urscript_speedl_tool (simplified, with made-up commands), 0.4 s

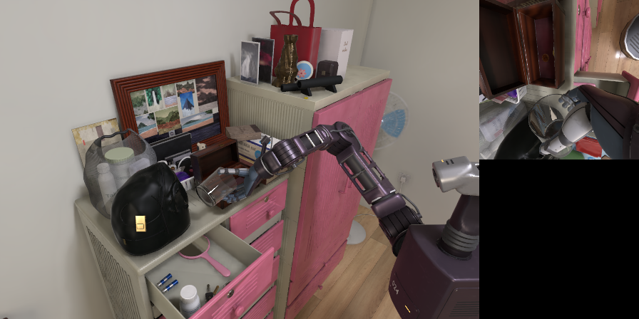R -42 462 692, -100 9 -2, 9 98 16, 73, tips 11 -2 105, 17 86 105, 3 82 106, -10 81 102, -23 81 89. Camera 1688, 1 49 87, 100 -1 0

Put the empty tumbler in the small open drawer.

speedl(in_tool([-0.073, 0.003, 0.005, -0.26, -0.28, -0.63]), a=5)
rq_move(71)
set_thumb([0.000, 0.000, 0.000])
set_index([0.000, 0.000, 0.000])
set_middle([0.000, 0.000, 0.000])
set_ring([0.000, 0.000, 0.000])
set_little([0.000, 0.000, 0.000])
